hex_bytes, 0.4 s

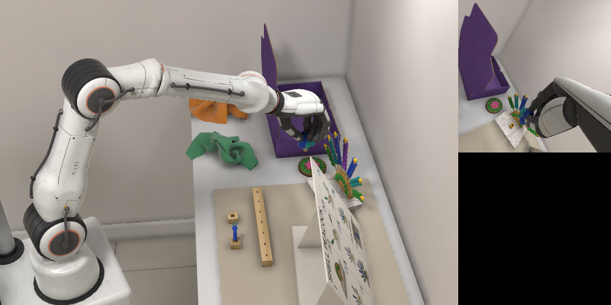R 165 1171 1469, 21 98 6, 77 -20 60, 4, tips 29 57 175, 31 88 181, 6 77 178, -18 78 173, -39 85 155. Base. Camera 1440, -2 64 77, 100 3 0

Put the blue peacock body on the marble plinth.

7BB89E9988097B592FFFF800800800800800800800800800800800800800800800800800800
